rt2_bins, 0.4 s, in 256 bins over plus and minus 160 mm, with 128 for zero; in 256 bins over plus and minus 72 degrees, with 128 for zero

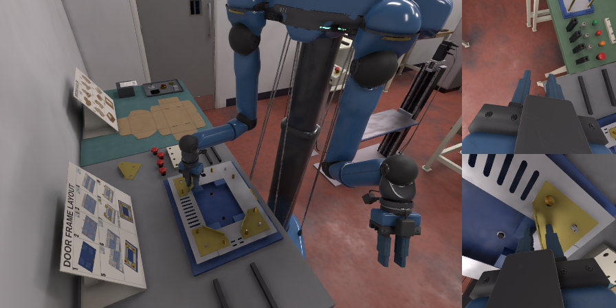R 349 -273 53, 0 0 -100, 25 -97 0, 25. L 395 446 284, 48 33 -81, 57 -82 0, 30. Base. Camera 874 281 861, -64 -43 -64, -58 81 3

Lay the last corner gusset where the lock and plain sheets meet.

0 128 127 135 128 128 128 172 128 128 128 128 128 128 172 128 128 128
